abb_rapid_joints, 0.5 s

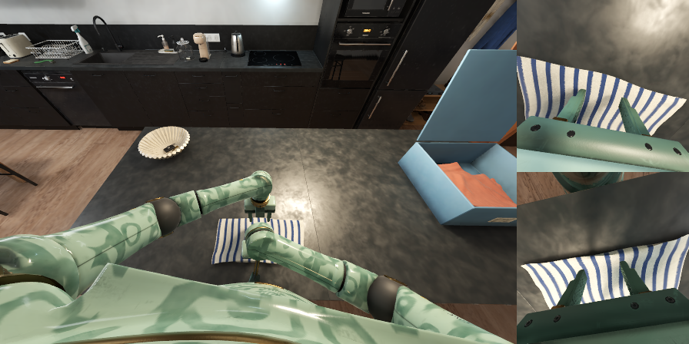R joints 25 6 -77 92 55 -109 100, 258 36 55, 10 2 -100, -19 98 0, 60. L joints 40 11 -67 71 78 -101 -85, 393 61 54, -10 -2 -99, 19 -98 0, 60. Torso joints 589. Base. Head 10 50. Camera 91 13 713, 63 11 -77, 17 -99 0
T_ROB_R: MoveAbsJ [24.6,5.9,-76.7,92.4,54.8,-109.4,100.5], vmax, fine, tool0;
T_ROB_R: g_MoveTo 60.1;
T_ROB_L: MoveAbsJ [40.0,11.3,-67.5,70.6,77.5,-101.3,-85.5], vmax, fine, tool0;
T_ROB_L: g_MoveTo 60.2;
Set_torso [588.9];
Set_base [0.0,0.0,0.0];
Set_head [9.9,49.9];

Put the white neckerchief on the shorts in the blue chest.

T_ROB_R: MoveAbsJ [24.0,4.4,-76.3,89.3,52.7,-107.8,102.7], vmax, fine, tool0;
T_ROB_L: MoveAbsJ [39.7,10.1,-68.3,68.7,76.2,-99.8,-89.4], vmax, fine, tool0;
